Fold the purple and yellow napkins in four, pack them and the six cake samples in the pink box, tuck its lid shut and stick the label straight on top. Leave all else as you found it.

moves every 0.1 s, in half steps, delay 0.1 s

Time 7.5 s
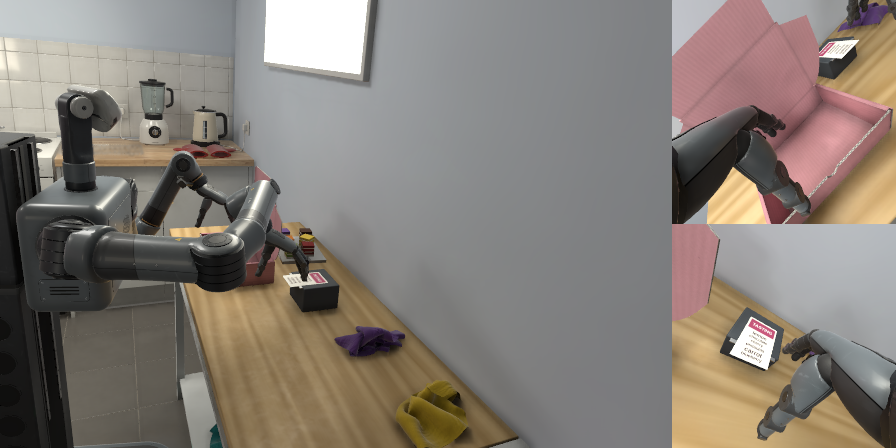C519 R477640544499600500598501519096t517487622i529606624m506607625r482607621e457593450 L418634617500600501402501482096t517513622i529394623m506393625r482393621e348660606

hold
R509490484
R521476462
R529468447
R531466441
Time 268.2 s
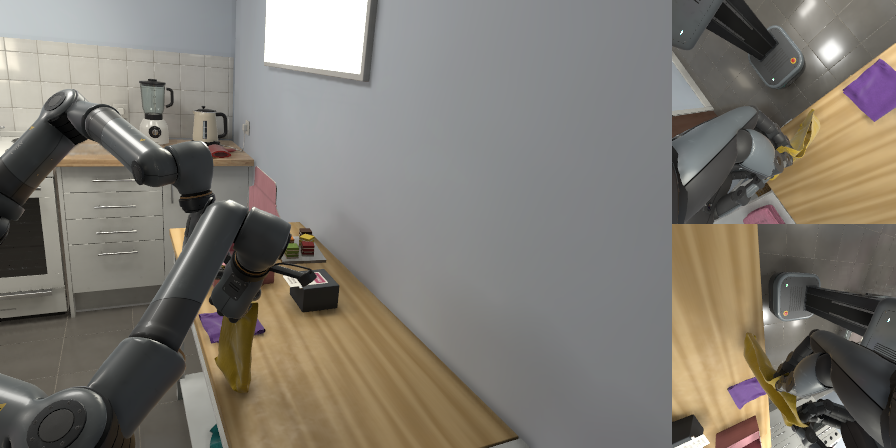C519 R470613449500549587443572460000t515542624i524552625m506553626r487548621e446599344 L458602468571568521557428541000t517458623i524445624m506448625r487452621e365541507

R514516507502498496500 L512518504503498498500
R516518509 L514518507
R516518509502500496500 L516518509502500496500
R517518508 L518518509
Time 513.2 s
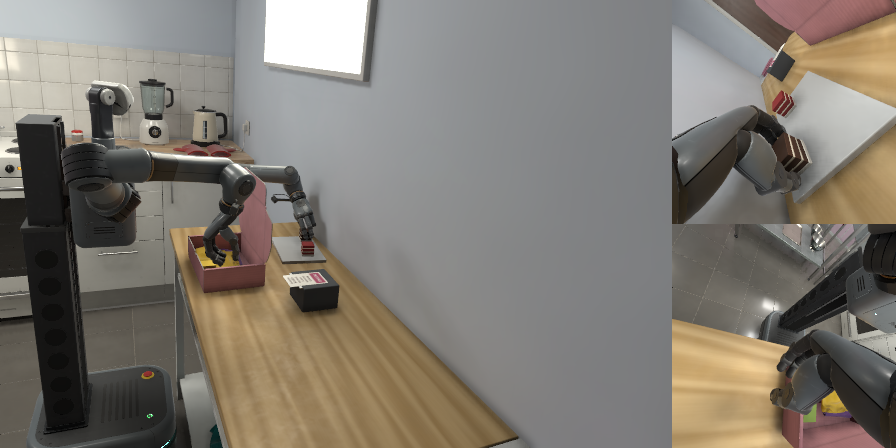C519 R439636551536593507407535508027t517525623i525568624m506568624r485569621e375567500 L487662688533594490473519594047t516485624i526422624m506422625r487460567e382611703

Lt500501500i500504500m500501500
Lt500499500i500500501
Lt501496499i500501500m500502499r500500498
Lt501495499r500500497
Lt501495499i500502499m500503499
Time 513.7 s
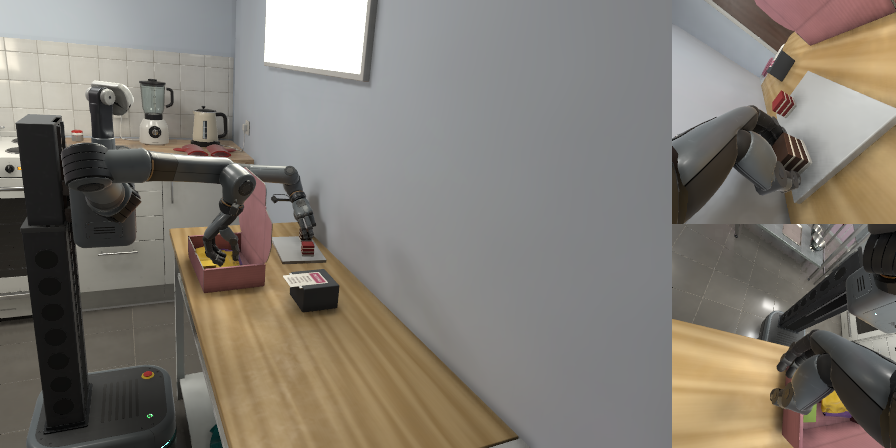C519 R439636551536593507407535508027t517525623i525568624m506568624r485569621e375567500 L487661688533594490473519594042t517484624i526426625m506425625r487460566e382611703

Lt500496500r500500497
hold
Lr500499498
hold
hold
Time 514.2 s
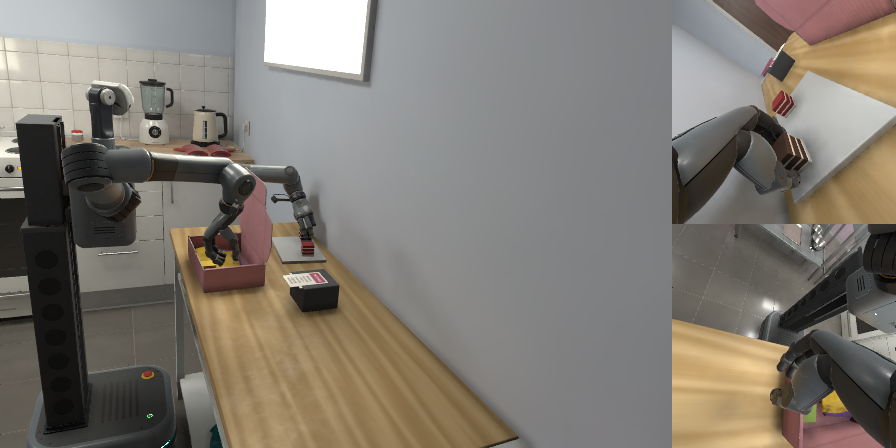C519 R439636551536593507407535508027t517525623i525568624m506568624r485569621e375567500 L487661688533594490473519594040t517483624i526426624m506426624r487459562e382611703

L500492500
L498482501
L497472499
L497464499
L492454503
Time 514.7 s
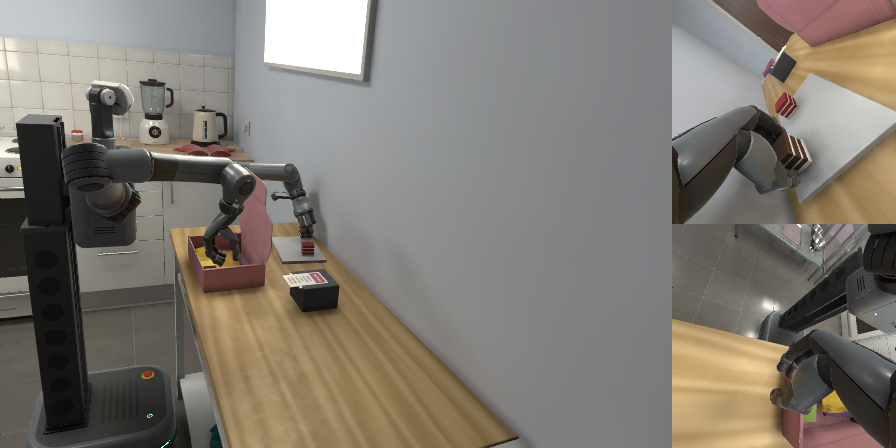C519 R439636551536593507407535508027t517525623i525568624m506568624r485569621e375567500 L487658688533594490473519594040t517483624i526426624m506426624r487459562e381610704

L483448507498500501500
L466450513499498503500e460476548
L447454521499496503500e444478564
L428462529498496504500e427484570
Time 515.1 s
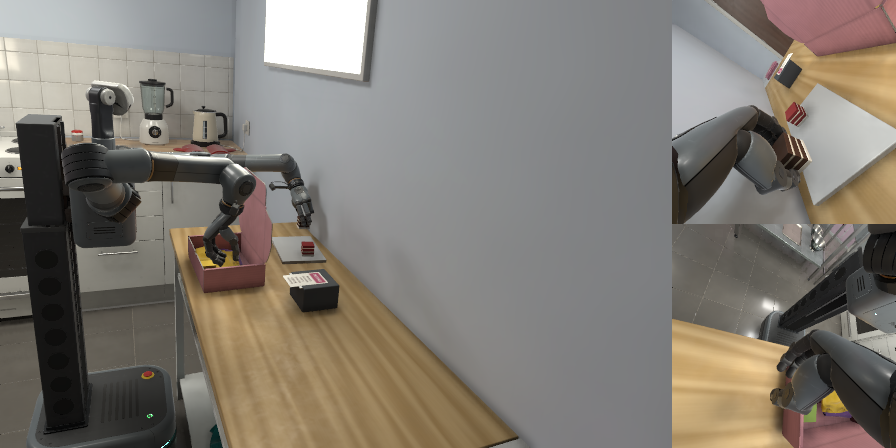C519 R439636551536593507407535508027t517525623i525568624m506568624r485569621e375567500 L483648690532594491472519594040t517482624i526426624m506426624r487459562e377606711

L417470531498496504500e418482569
L412474530498496504500t499497499i500502500m500502500r500500499
L411472525497496507500
L410472519496496508500
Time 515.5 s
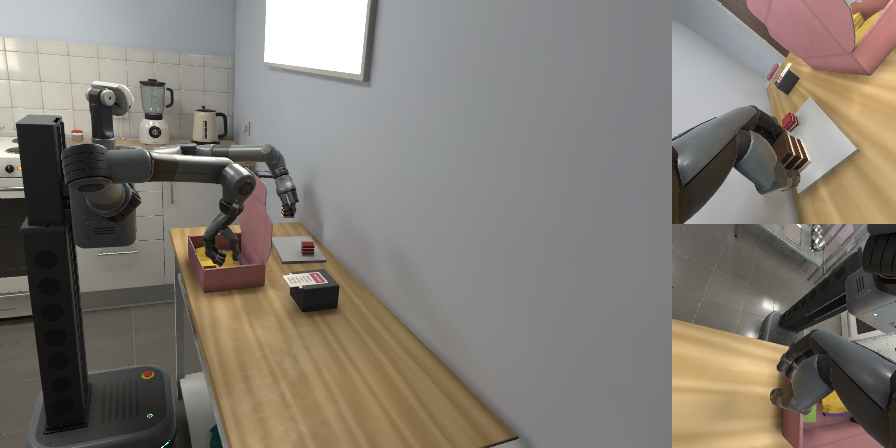C519 R439636551536593507407535508027t517525623i525568624m506568624r485569621e375567500 L465641696530595491468519593040t517482624i526427624m506426624r487459562e359602726

L409472515496494508500
L408474510497496509500e416470525
L407476504497498509500e416466518
L406478500496498508500e414468512
